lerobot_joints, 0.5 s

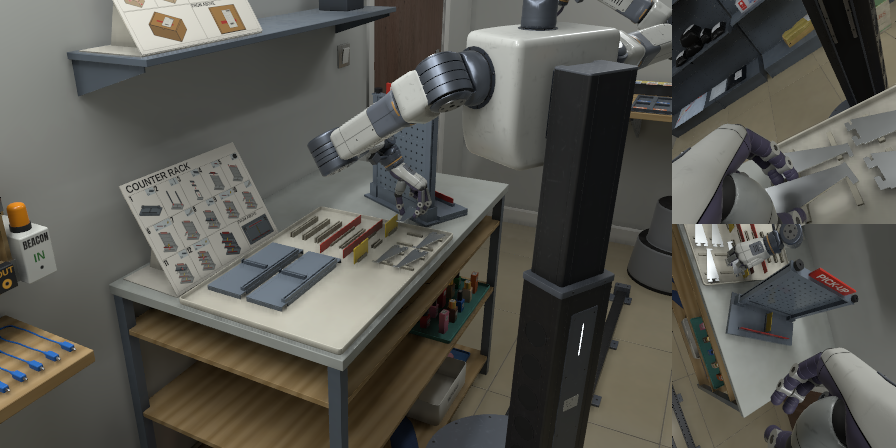R joints 117 86 -82 122 105 -96 -26, 383 -381 497, 8 -42 -91, 51 80 -32, 19, tips 15 30 124, 24 64 125, 6 63 125, -10 40 66, -21 39 60. L joints 52 23 -77 81 94 -82 -88, 418 42 84, -3 4 -100, 76 64 0, 26, tips 15 -23 124, 24 -62 126, 6 -67 125, -10 -44 56, -21 -40 53. Torso joints 829. Base. Camera -963 1040 791, 80 -44 -40, -49 -87 -2
{"right_j1.pos": 117.3, "right_j2.pos": 85.6, "right_j3.pos": -81.6, "right_j4.pos": 122.0, "right_j5.pos": 104.5, "right_j6.pos": -96.1, "right_j7.pos": -26.0, "right_grip.pos": 19, "right_thumb_x.pos": 15.1, "right_thumb_y.pos": 29.7, "right_thumb_z.pos": 124.1, "right_index_x.pos": 23.5, "right_index_y.pos": 63.6, "right_index_z.pos": 125.1, "right_middle_x.pos": 5.8, "right_middle_y.pos": 63.0, "right_middle_z.pos": 125.2, "right_ring_x.pos": -9.7, "right_ring_y.pos": 40.2, "right_ring_z.pos": 65.6, "right_little_x.pos": -21.3, "right_little_y.pos": 39.3, "right_little_z.pos": 59.8, "left_j1.pos": 52.0, "left_j2.pos": 23.4, "left_j3.pos": -76.9, "left_j4.pos": 81.1, "left_j5.pos": 93.7, "left_j6.pos": -82.0, "left_j7.pos": -88.3, "left_grip.pos": 27, "left_thumb_x.pos": 15.2, "left_thumb_y.pos": -23.3, "left_thumb_z.pos": 124.4, "left_index_x.pos": 24.0, "left_index_y.pos": -61.9, "left_index_z.pos": 126.0, "left_middle_x.pos": 5.9, "left_middle_y.pos": -67.2, "left_middle_z.pos": 124.7, "left_ring_x.pos": -10.1, "left_ring_y.pos": -43.6, "left_ring_z.pos": 55.9, "left_little_x.pos": -21.0, "left_little_y.pos": -39.8, "left_little_z.pos": 53.0, "t1.pos": 828.6, "forward.pos": 0.0, "left.pos": 0.0, "turn_left.pos": 0.0}

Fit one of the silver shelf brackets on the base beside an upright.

{"right_j1.pos": 123.9, "right_j2.pos": 71.0, "right_j3.pos": -81.0, "right_j4.pos": 120.3, "right_j5.pos": 109.1, "right_j6.pos": -100.2, "right_j7.pos": -34.2, "right_grip.pos": 0, "right_thumb_x.pos": 15.6, "right_thumb_y.pos": 40.9, "right_thumb_z.pos": 120.9, "right_index_x.pos": 22.6, "right_index_y.pos": 57.8, "right_index_z.pos": 123.7, "right_middle_x.pos": 5.9, "right_middle_y.pos": 57.5, "right_middle_z.pos": 122.8, "right_ring_x.pos": -9.8, "right_ring_y.pos": 40.2, "right_ring_z.pos": 62.9, "right_little_x.pos": -21.2, "right_little_y.pos": 39.3, "right_little_z.pos": 57.7, "left_j1.pos": 57.2, "left_j2.pos": 26.2, "left_j3.pos": -71.3, "left_j4.pos": 87.6, "left_j5.pos": 96.0, "left_j6.pos": -81.9, "left_j7.pos": -61.0, "left_grip.pos": 12, "left_thumb_x.pos": 15.9, "left_thumb_y.pos": -35.7, "left_thumb_z.pos": 122.1, "left_index_x.pos": 22.7, "left_index_y.pos": -54.0, "left_index_z.pos": 123.7, "left_middle_x.pos": 5.7, "left_middle_y.pos": -63.0, "left_middle_z.pos": 123.2, "left_ring_x.pos": -10.3, "left_ring_y.pos": -43.7, "left_ring_z.pos": 55.5, "left_little_x.pos": -20.4, "left_little_y.pos": -39.8, "left_little_z.pos": 53.4, "t1.pos": 828.3, "forward.pos": 0.0, "left.pos": -0.1, "turn_left.pos": 0.0}
